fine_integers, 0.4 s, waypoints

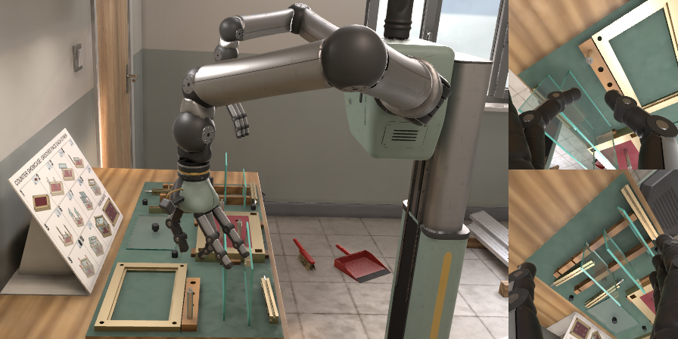R 458 -385 221, 0 0 -100, -82 57 0, 126, tips 0 -75 145, 23 74 147, 0 74 147, -23 74 147. L 518 371 174, -1 -1 -100, 82 -57 0, 25, tips 0 22 145, 23 -97 134, 0 -21 147, -23 -103 129. Base. Camera 479 1323 656, -7 -95 -32, -100 6 5
45772,-38530,22095,14505,-27863,74,12610,0,-7531,14509,2303,7363,14674,0,7363,14674,-2303,7363,14674,51786,37122,17371,27815,14506,-156,2537,0,2191,14452,2303,-9723,13382,0,-2116,14684,-2303,-10274,12905,0,0,0

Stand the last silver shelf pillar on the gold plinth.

45824,-38550,22055,14504,-27862,65,12610,0,-7528,14510,2303,7360,14675,0,7360,14675,-2303,7360,14675,52141,39126,12991,27292,15508,-94,2558,0,2281,14444,2303,-10123,13082,0,-2127,14678,-2303,-10344,12857,4,2,-1
